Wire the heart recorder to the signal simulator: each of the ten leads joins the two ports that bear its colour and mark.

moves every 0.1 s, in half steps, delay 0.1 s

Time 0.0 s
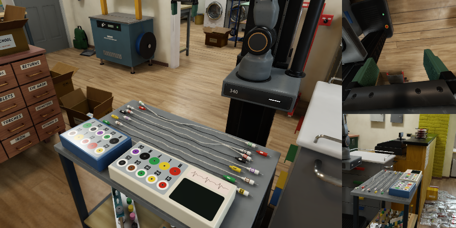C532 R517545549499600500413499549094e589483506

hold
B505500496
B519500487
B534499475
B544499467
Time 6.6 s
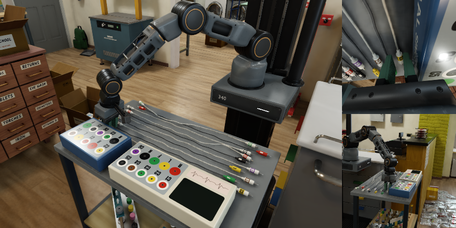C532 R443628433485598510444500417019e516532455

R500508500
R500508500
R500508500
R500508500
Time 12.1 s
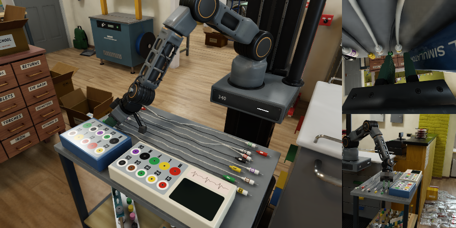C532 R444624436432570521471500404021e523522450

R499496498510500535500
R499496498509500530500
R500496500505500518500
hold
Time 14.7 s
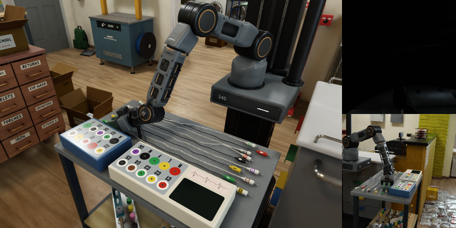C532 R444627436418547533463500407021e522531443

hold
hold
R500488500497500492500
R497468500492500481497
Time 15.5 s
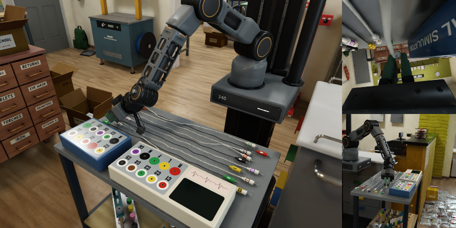C532 R444618435431566529462500408011e525521448

R496464481487514470500
R498470480486522473500
R500476478487526475500
R498480477486526476500
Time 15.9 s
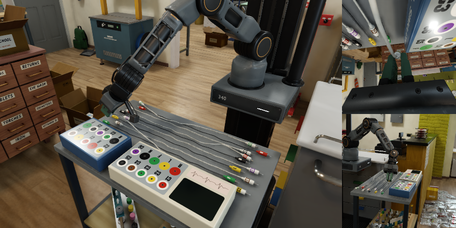C532 R443610431450581529450499413011e527517450

R498480477485526479500
R498482477483526480500
R498484477483526480500
R498484477482526481500
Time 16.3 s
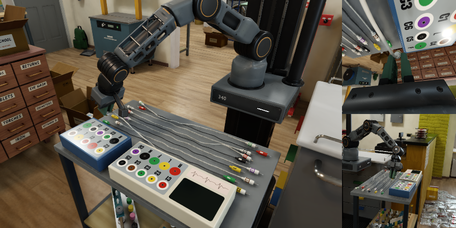C532 R442605425469591526434499425011e524521450

R500484478482526481500
R501486477480526482500
R500488476479526483500
R500490478480528485500
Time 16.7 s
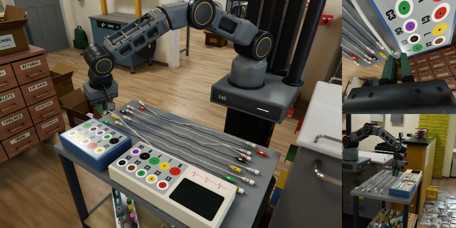C532 R442602420486598517421500439011e521527450

R501490480478528486500
R500490478476526487500
R501492477478526489500
R502494479476526490500
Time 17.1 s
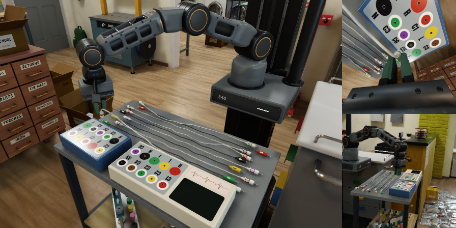C532 R442600416499600502410500456011e518532451

R503494481476526490500
R503492481474526491500
R504494478475526493500
R505494479475526496500
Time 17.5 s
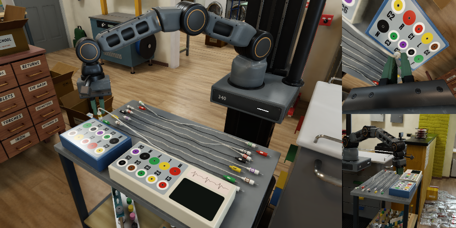C532 R443599411504599483403500475011e517532453

R505496479473526497500
R507496478473526497500
R507498475474526498500
R508500473477528499500
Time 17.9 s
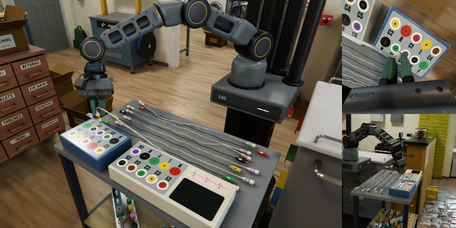C532 R444598406502593464400500494011e518527456

R510506459483526500500
R513518435488518501500
R514536429494510502500
R507554451
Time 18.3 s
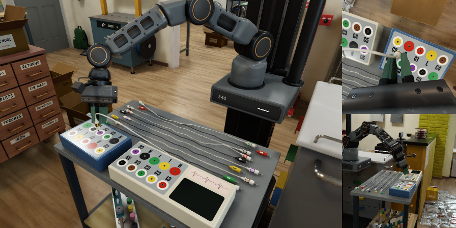C532 R447600395495589454401500511011e520525454

R503548476
R500524490
hold
hold
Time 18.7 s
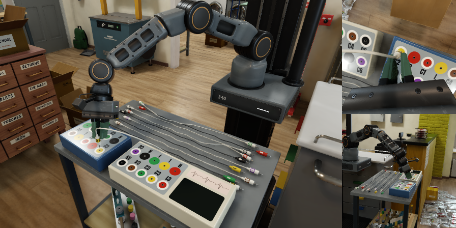C532 R447608390494588453401500512011e519530450

hold
hold
hold
hold
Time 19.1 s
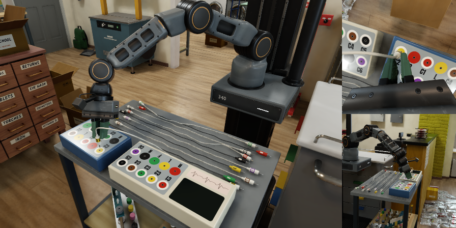C532 R447608390494588453401500512011e519530450

hold
hold
hold
R497508502501500502500
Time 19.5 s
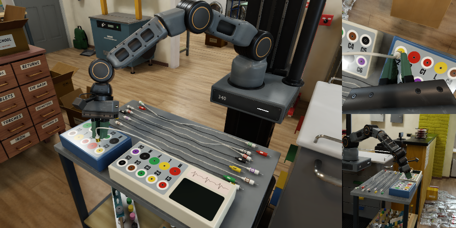C532 R447608390494588453401500512011e519530450

R495516503501500504500
R497514502
R498508501
R500506500
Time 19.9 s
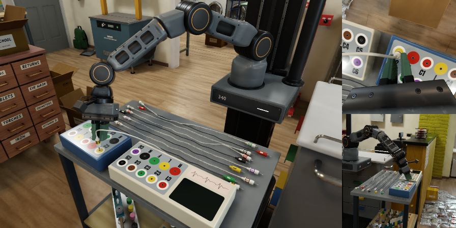C532 R447611391493588454401498512011e519531450

R500508500
R500510500
R500512500
R501516502
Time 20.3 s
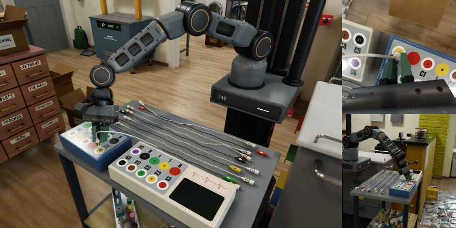C532 R447612391492588454401498512011e518532450

R501524502
R501530502502500496500
R501534502504500495500
R503530500
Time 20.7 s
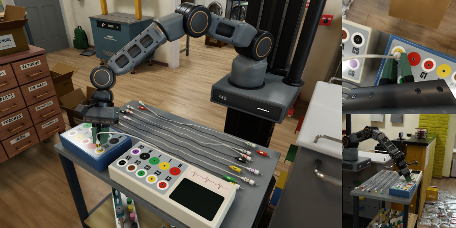C532 R446614391493588453401498512011e518533450

R503528500
R503518500504500499500
R502510499
R502508499504500499500
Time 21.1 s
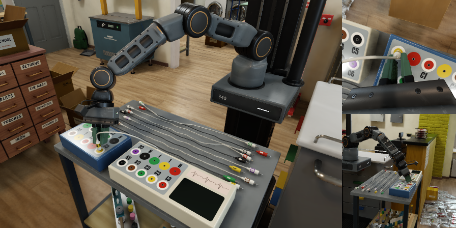C532 R446614391493588452401498512011e518534450

hold
hold
R503518500503500498496
R503530500
R503540500504500495500
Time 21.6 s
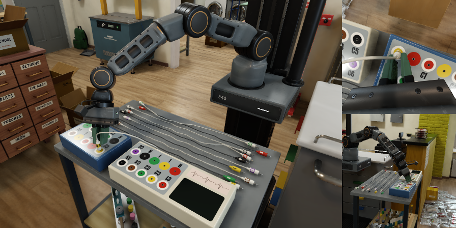C532 R446614391493588453401498512011e518534449

R504548502508500494500
R504550502
R503540500
R503518500506500498500
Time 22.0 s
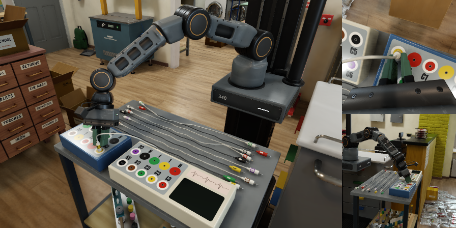C532 R447616391493588452401499512011e517535449

R503500500504500502500
R503496500
hold
R500496500
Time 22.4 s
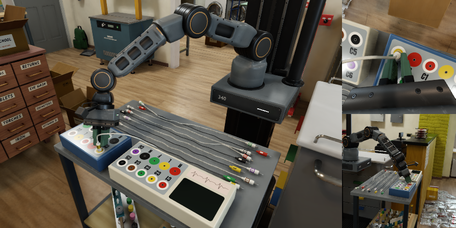C532 R447616391492588454401498512011e518534449

hold
hold
R500496500500500500518
hold
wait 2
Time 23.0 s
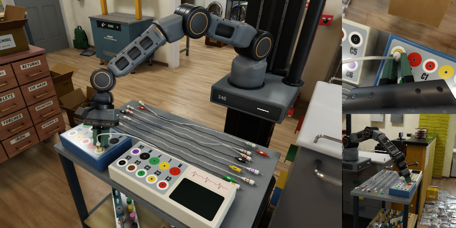C532 R447616391493589454401498512011e518534449

hold
hold
R500496503
R502464513
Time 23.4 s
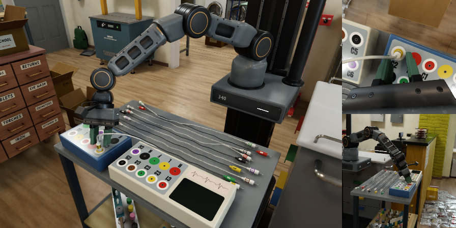C532 R447615391493588454401498512029e518534449

R503428522504500499500
R513408525509500499500
R527406521510500498500
R550416509510502498500
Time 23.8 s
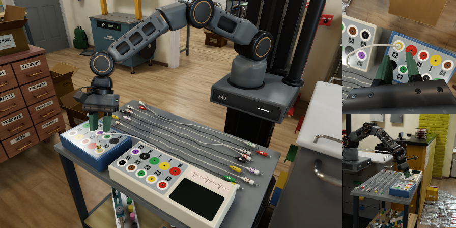C532 R448602395493590457401498512029e521524452

R575432496512506496500
R589454484513516498500
R593472476513526498500
R591486473512532496500
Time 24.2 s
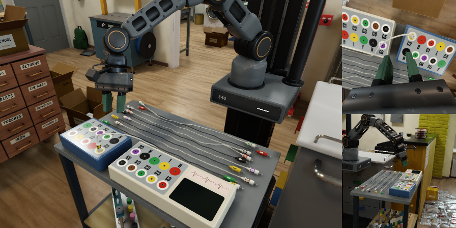C532 R462587395492593465402498518029e533508453

R585490472511536495500
R581492473511536495500
R582492474508536494500
R582492474508536494500
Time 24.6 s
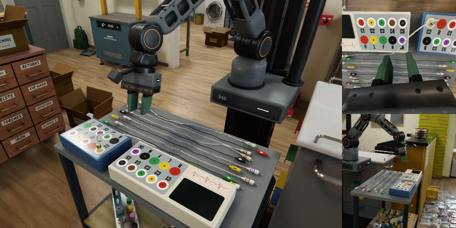C532 R479584389487596474408498539029e546500451

R581490473510536493500
R580490471509536491500
R580490471507536493500
R581492473507536493500
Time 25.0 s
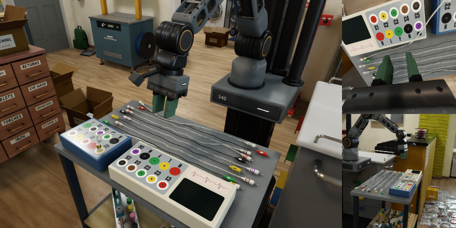C532 R499582383486598485423499564029e555496449

R580492471507538493500
R580490471506538491500
R580490471506536491500
R579494469503536491500
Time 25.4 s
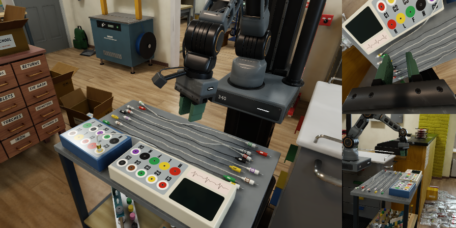C532 R516580377489599494444499583029e561495446

R579498469503536491500
R577502471503536491500
R577508471503536491500
R574520470502536489500
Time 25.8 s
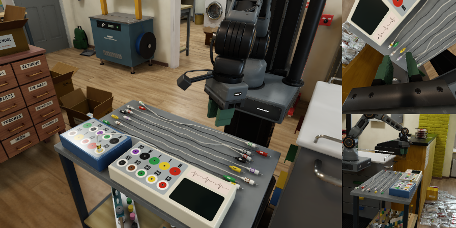C532 R534579370494600499468499595029e566496443

R568532472502536489500
R560544475499536488500
R553554478498534490500
R541562481499534491500
